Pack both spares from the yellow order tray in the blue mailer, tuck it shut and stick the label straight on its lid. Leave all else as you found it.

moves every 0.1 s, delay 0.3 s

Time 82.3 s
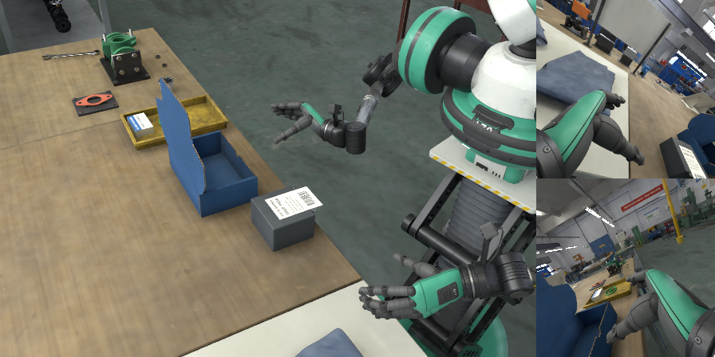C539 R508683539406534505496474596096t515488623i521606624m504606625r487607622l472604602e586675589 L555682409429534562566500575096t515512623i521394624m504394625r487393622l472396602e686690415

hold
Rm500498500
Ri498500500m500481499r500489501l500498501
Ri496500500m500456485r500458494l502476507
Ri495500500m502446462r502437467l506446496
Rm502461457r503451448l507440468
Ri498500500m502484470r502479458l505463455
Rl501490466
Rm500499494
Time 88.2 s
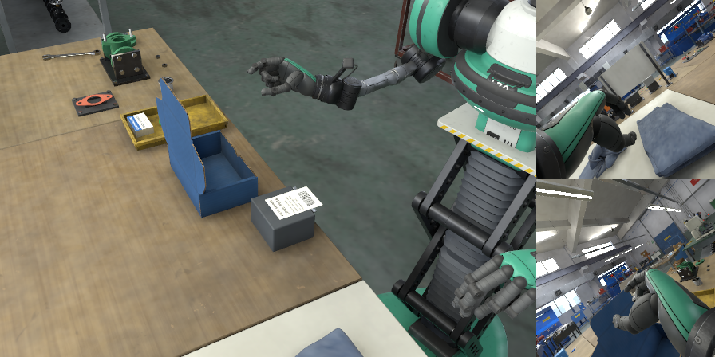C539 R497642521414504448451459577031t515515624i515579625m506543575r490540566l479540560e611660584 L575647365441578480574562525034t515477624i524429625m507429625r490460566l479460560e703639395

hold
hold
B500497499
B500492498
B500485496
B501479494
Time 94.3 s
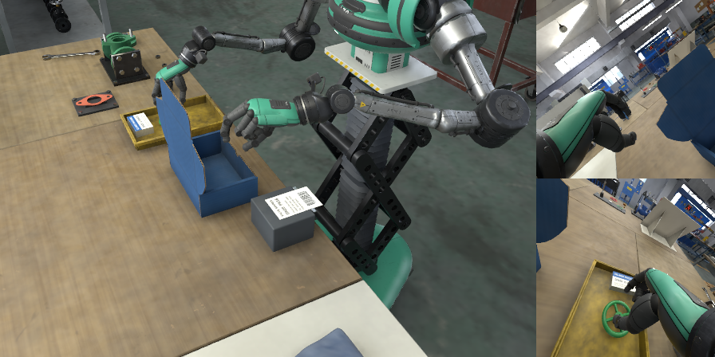C539 R428699591494599487402492481032t515515624i515579625m506544575r490540566l479540560e525674645 L486647470439579492578562510034t515477624i524429625m507429625r490460566l479460560e618638474

hold
R500499501501500500500
hold
hold
R500504499t500505500i500497500
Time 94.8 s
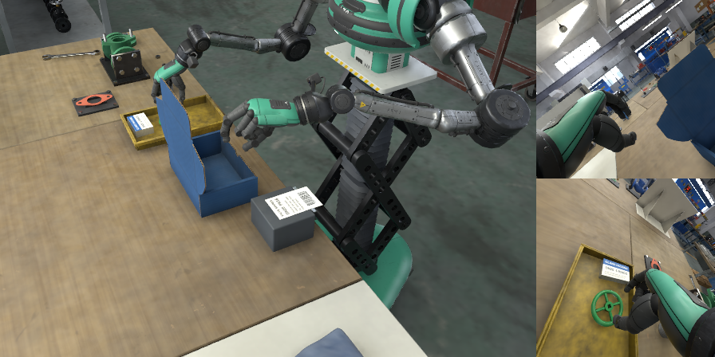C539 R427701597500600499400500490032t515515624i515579625m506544575r490540566l479540560e522673643 L486647470439579492578562510034t515477624i524429625m507429625r490460566l479460560e618638474

R500509499t500506500i500496500
R501515498500501500500i500496500
R501520498t500504500i500496500
R501523498t500503500i500496500
R501523498500501500500t500503500
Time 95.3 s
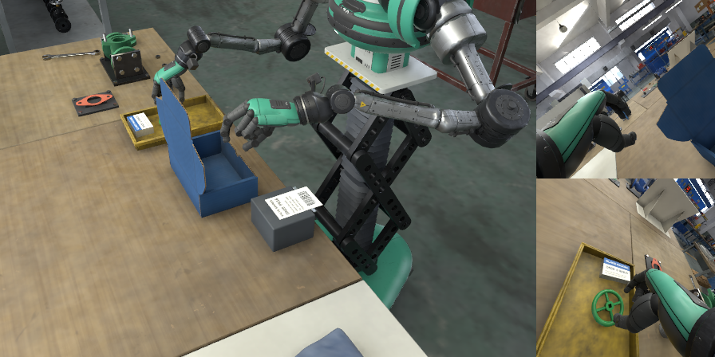C539 R427702597500600500400500490027t515518624i515576625m506544575r490540566l479540560e522673643 L486647470439579492578562510034t515477624i524429625m507429625r490460566l479460560e618638474

R501519499t500504500i500497500
R501513500i499497500
R500507500t499504500i499497500
Rt500504500i500497500
R500504501500500500500t500504500i500496500
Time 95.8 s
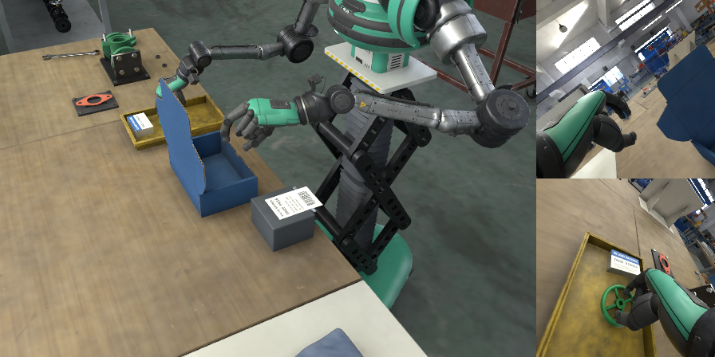C539 R428712596500600500400500492020t515523624i516572625m506543574r490540566l479540560e525674641 L486647470439579492578562510034t515477624i524429625m507429625r490460566l479460560e618638474

Rt500505500
Rt500506500i500496500
R499503501i500496500
R499499501t500507499i500496500
R499489500t500508499i500496500
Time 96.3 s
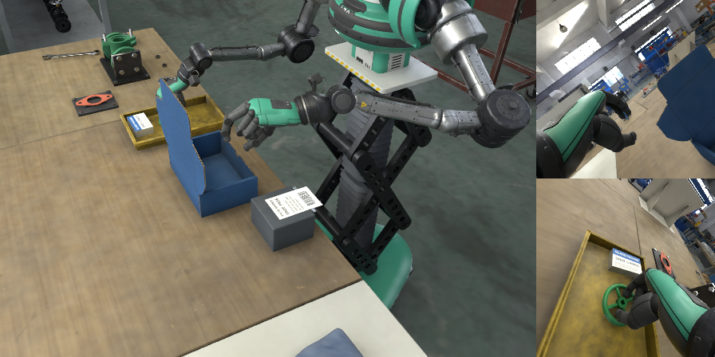C539 R428714596500600500400500492015t515525625i515567625m506543574r490540566l479540560e525674642 L487647470439579492578562510034t515477624i524429625m507429625r490460566l479460560e618638474

R501477497500499501500t500503500i500501500
R508466484500497501500t501506499i501495499m500500499l500500499
R515463471500495500500t501511497i501489497m500500497r500500497l500500497
R520467460500493500500t500501500i500499500m501500500r500500501l500499500e490498490
R523473454500492499500t500501501i500499501m500500501r500500501e487496492
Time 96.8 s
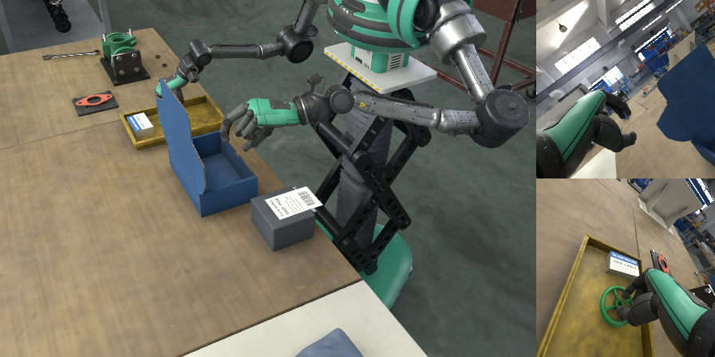C539 R428709595500600500400500492006t515532624i515563625m506543574r490540566l479540560e524674642 L486647470439579492578562510034t515477624i524429625m507429625r490460566l479460560e618638474

R524476452500492499500e487496488
R524476453500492500500t500503501i500497501e483494487
R524476453500491500500t500505500i500496500e482493485
R524478452500491499500t500505500i501495500e479490484
R526485450500491499500i501494500e479488483
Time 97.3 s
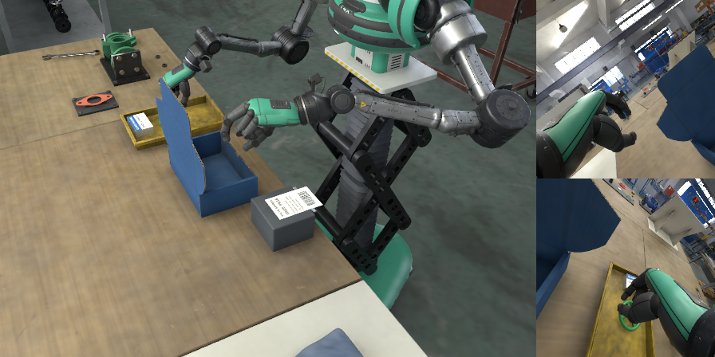C539 R437694577500600500402500481000t515537624i516559625m506543574r490540566l478539559e519673636 L486647470439579492578562510034t515477624i524429625m507429625r490460566l479460560e618638474

R526496450500491499500t500506498i501495498e482489483
R525509451499492500500t501513495i502488495m500500497r500501498l501501498e485490484
R524520453499492500500t501514495i502488495r500500497l501501497e488491486
R519532462499493500500t500505499i500496499m500500497r500500497e491493490
R514540473499495499500t500504499m500500497r500500497l500500498e492494496
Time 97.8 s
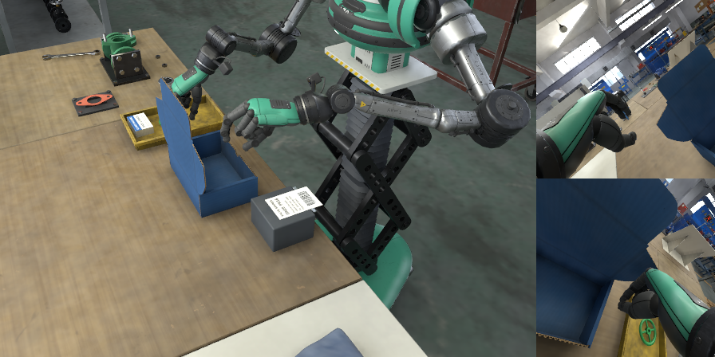C539 R450685548500600501407500464000t515541625i517553626m506543574r490540566l478539559e509668628 L486647470439579492578562510034t515477624i524429625m507429625r490460566l479460560e618638474

R507537487m500500497r500500497l500500498e496498500
R502526496t501504498i501496499m500500497r500501498l500501498e501501502
R501514500m500500499
hold
R500501501
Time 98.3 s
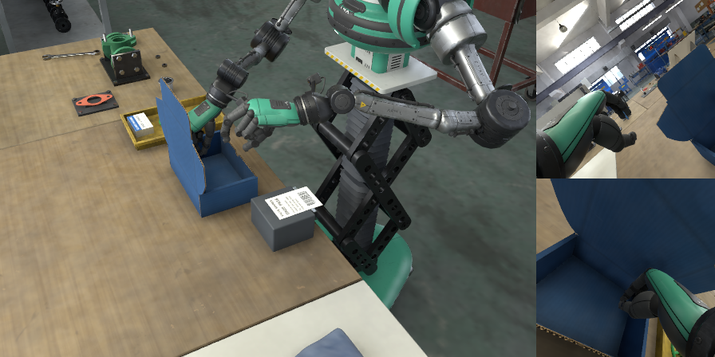C539 R459700531500600501411500455000t515543625i516554626m506544569r490540561l479540556e504664623 L486647470439579492578562510034t515477624i524429625m507429625r490460566l479460560e618639474

hold
Rt500504499
hold
R499493501t500501499i500499499m500500501r500500501l500499501
R499481502t500490500i499509500m500500503r500500502l501499502
R494470511500502500500t500479500i499519500m500500505l501498503
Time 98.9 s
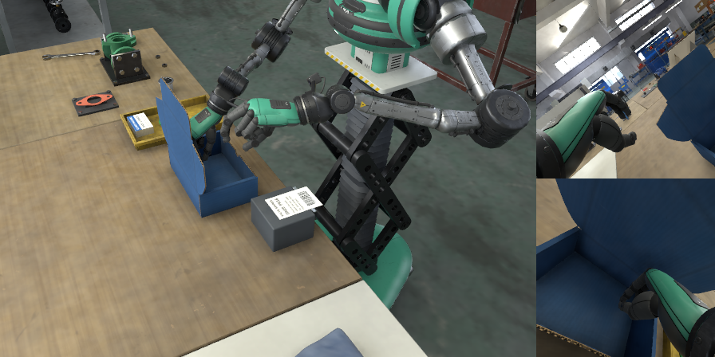C539 R459704531500600500411500455000t515542624i517554626m506544568r490541560l479541554e505665624 L486647470439579492578562510034t515477624i524429625m507429625r490460566l479460560e618639474

R487466525500504500500t500477500i498522500m500500505r500500502l500498503
R479471539500506500500i499515500m500500502r500500502l500500502
R475482549500508500500t500493500m500500501r500500502l500500501
R473492554501509500500i500501500m500500501r500500502l500501501
R472497554501509500500l500500501e497495538
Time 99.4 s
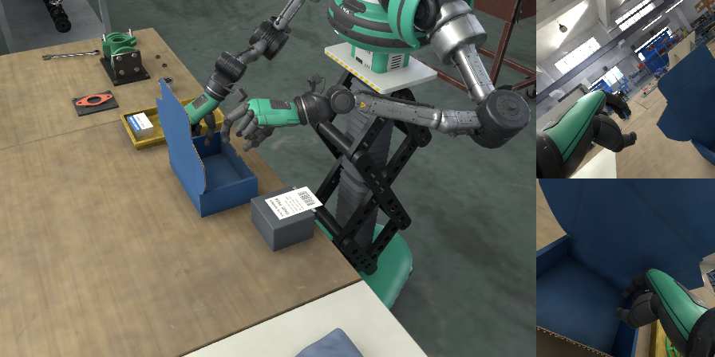C539 R456693536500600500409500458018t515524624i516571626m506543573r490541563l479538557e503663627 L486647470439579493578562510034t515477624i524429625m507429625r490460566l479460560e618638474

R472501554501509500500r500500502
R472505553500509500500t500501500i500499500
R473509553500509499500
R473513553500510500500
R474517551500509500500
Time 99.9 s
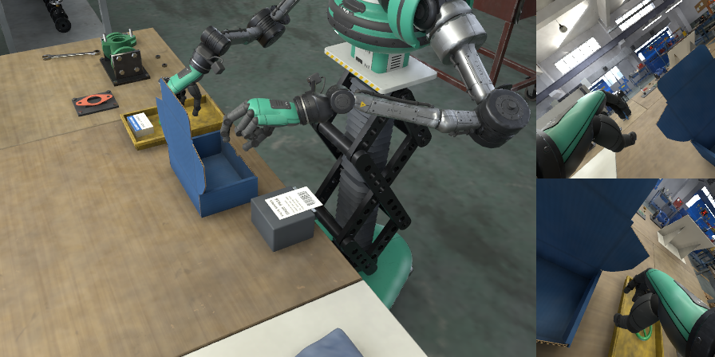C539 R443689563500600500404500472028t515517624i515577626m506543574r490541566l479539559e502662646 L486647470439579493578562510034t515477624i524429625m507429625r490460566l479460560e618638474

R475520548500508500500
R481522538501506500500
R490523521501504500500
R497518507e502500503
hold
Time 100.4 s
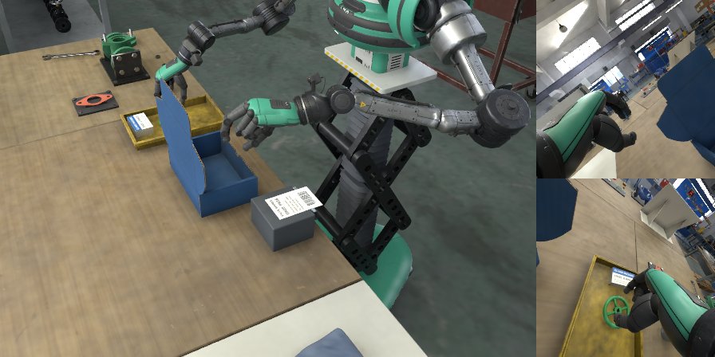C539 R430696591500600499401500488027t515518624i515576626m506543574r490541566l479539559e506659662 L486647470439579493578562510034t515477624i524429625m507429625r490460566l479460560e618638474

R500501500500500501500
hold
hold
R501503500t500505500i500494500
R501508499
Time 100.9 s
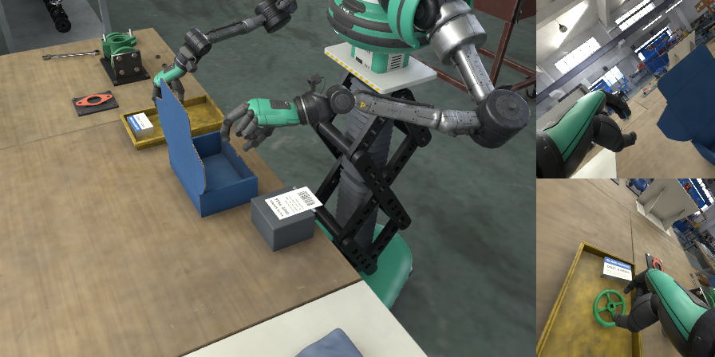C539 R427703596500600500400500491027t515518624i515576626m506543574r490541566l479539559e507658664 L486647470439579492578562510034t515477624i524429625m507429625r490460566l479460560e618639474

R502513498i500494500
R503516497t500504500i500493500
R502518498t500504500i500494500
R501516499t500504500i500493500
R500510500t500504500i500493500
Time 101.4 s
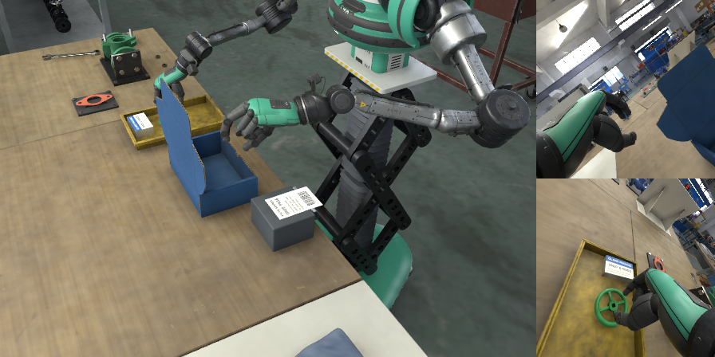C539 R427706596500600500400500491019t515522624i515570626m506543574r490541566l479539559e508659664 L486647470439579492578562510034t515477624i524429625m507429625r490460566l479460560e618639474

R500505500t500504500i500493500
Rt500505500i500499499
Rt500503499i501494498
Rt501510497i502487496m500500498r500500498l500501499
Rt501515495i503481493m500500497r500500497l501500497
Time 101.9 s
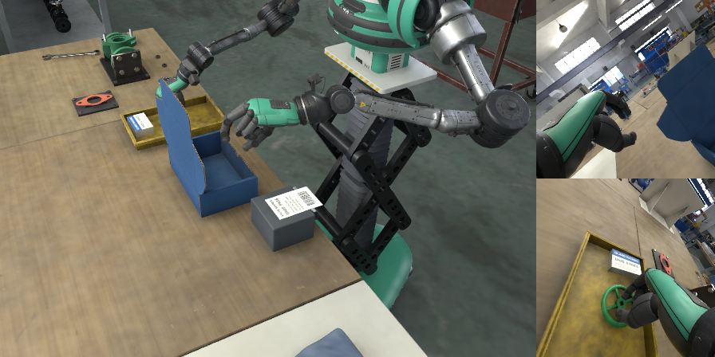C539 R428713595500600500400500491010t515527625i515562626m506543574r490541566l479539559e509661662 L486647470439579492578562510034t515477624i524429625m507429625r490460566l479460560e618639474

Rt502517495i503481493m500500497l501501497
R501498500t502514496i503485495m500500497r500500497
R501494500t501509498i501490497m500500497r500500497l501500498
R500485499t501507498i501492498m500500497l500500498
R501475496m500500497r499500497l500500498
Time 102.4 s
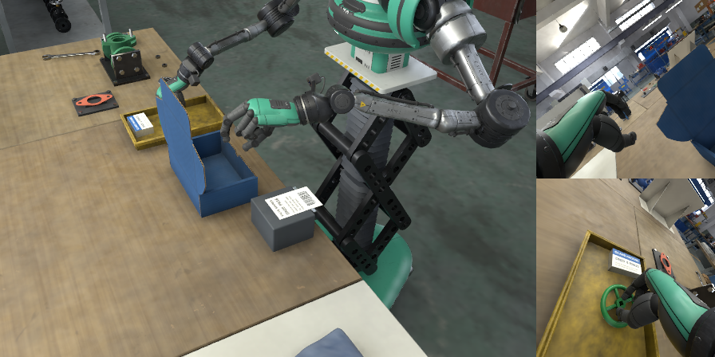C539 R428713595500600500400500491008t515529624i516559625m506544571r491541563l479540556e509661662 L486647470439579492578562510034t515477624i524429625m507429625r490460566l479460560e618639474

R507467485500498500500t500503499i500497499m500500497l500500498
R514464471500495500500t500503500i501497499m500500497r500501497l500501498
R516473468500494500500t499498502i499502502m500500507r500500506l500499506
R509487482t499499502
Rt499501502i499501502
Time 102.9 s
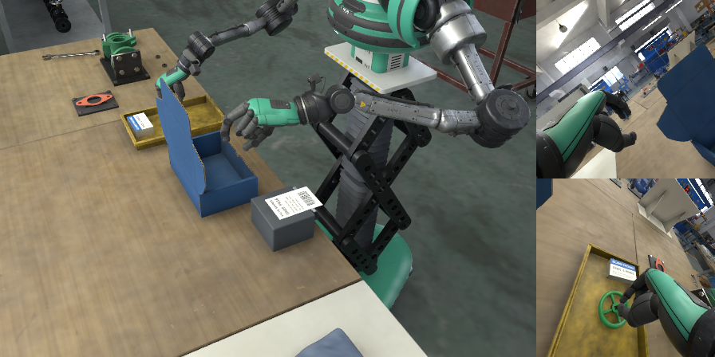C539 R430702591500600500401500489000t516536622i517550623m506544567r490540559l479540553e508660662 L486647470439579492578562510034t515477624i524429625m507429625r490460566l479460560e618639474

Rt500504500i500498500r500500502
R499501503t500498500i499507500
R496506510500501500500t500491500i498515500
R493512518500502500500t500487500i499517500
R490519524500503500500
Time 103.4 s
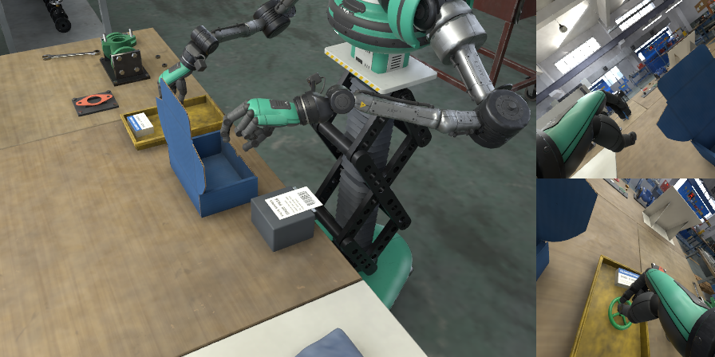C539 R433697585500600500401500485000t515537624i517552625m506544574r490540566l479539560e506660659 L486647470439579492578562510034t515477624i524429625m507429625r490460566l479460560e618639474

R490523523500503500500
R494523515
R498518506
R500509501
hold
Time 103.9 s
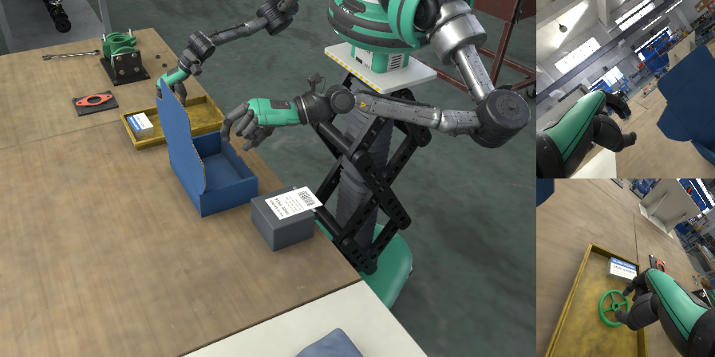C539 R429706594500600500401500489017t515525624i516569625m506544574r490540566l479539560e508660663 L486647470439579492578562510034t515477624i524429625m507429625r490460566l479460560e618639474

hold
hold
R500503500
R500507500
R500510499
R500510499
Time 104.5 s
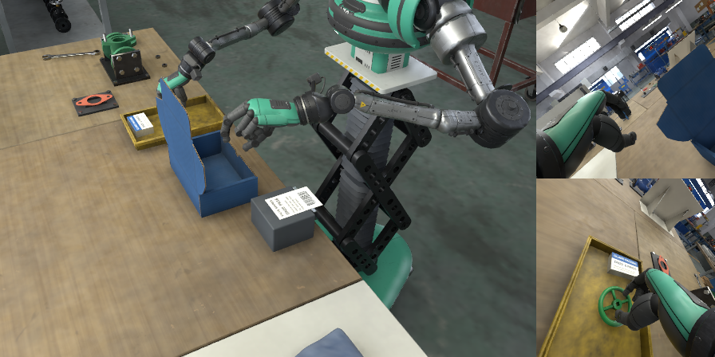C539 R429709595500600500401500489018t515524624i516569625m506544574r490540566l479539560e509661663 L486647470439579492578562510034t515477624i524429625m507429625r490460566l479460560e618639474

R500508500
R500505500
hold
Ri499500500
hold
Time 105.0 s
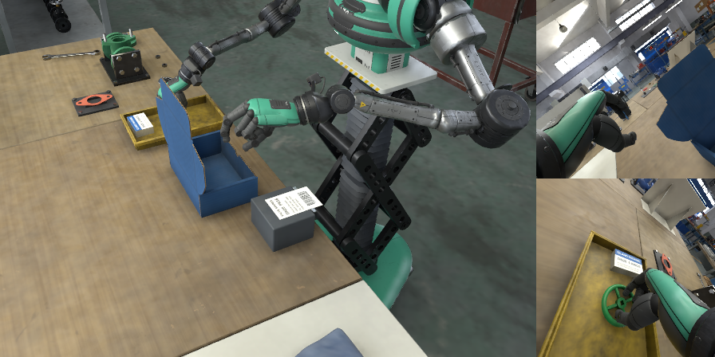C539 R429713595500600500401500489018t515524624i516570625m506544574r490540566l479539560e510662662 L486647470439579492578562510034t515477624i524429625m507429625r490460566l479460560e618639474

hold
Rt500504500i500496500
hold
Rt500504500i500495500
Rt500504500i500495500
Rt500499500i500494500
R501502501500500499500i501494500
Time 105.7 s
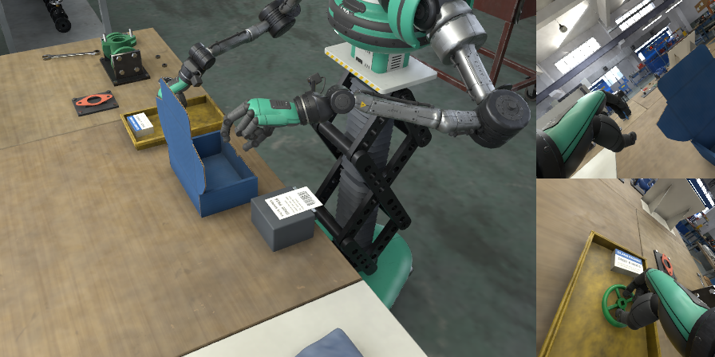C539 R429714595499600500401499489014t515527624i515568625m507544574r490540566l479539560e510662662 L486647470439579492578562510034t515477624i524429625m507429625r490460566l479460560e618639474

Ri501493500
Rt501503500i501495499
Rt501510498i502490496m500500498r500500498l500501498
Rt501516496i502485494m500500497r500500497l501500497
R501502500t501517495i503483494m500500497r500500497l501501497
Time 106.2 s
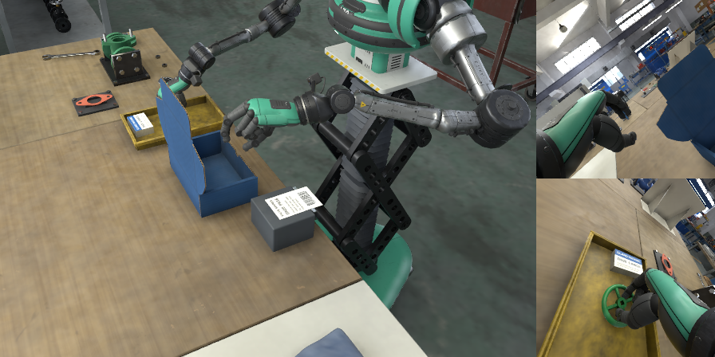C539 R429713595499600500401499489012t515527624i515563626m507544574r490540566l479539560e510662662 L486647470439579492578562510034t515477624i524429625m507429625r490460566l479460560e618639474

Rm500500497r500500497l501501497
Rm500500497r500500497
Rm500500497r500500497l500500498
Rm500500497r500500497l500500498
R501500499
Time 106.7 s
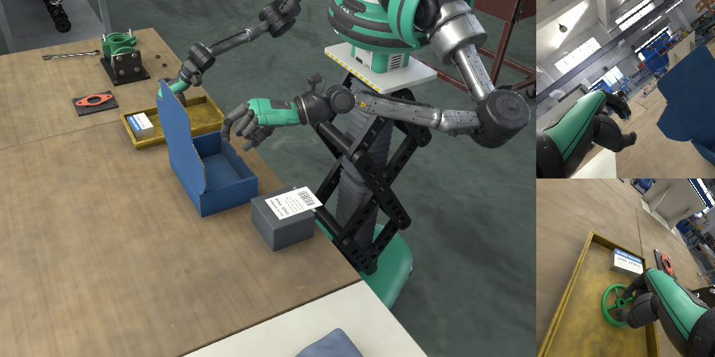C539 R429714595500600500401500489008t515529624i516560625m507544571r490540562l479540556e510662662 L486647470439579492578562510034t515477624i524429625m507429625r490460566l479460560e618639474

R501499499t502516495m500500497r500501497l500501498
R501492499t502514496i502486495m500500497l500501498
R500482499t501508498i500491497m500500497
R503472492500498500500i500492497m500501498r499501499l500501499
R510467480500496500500
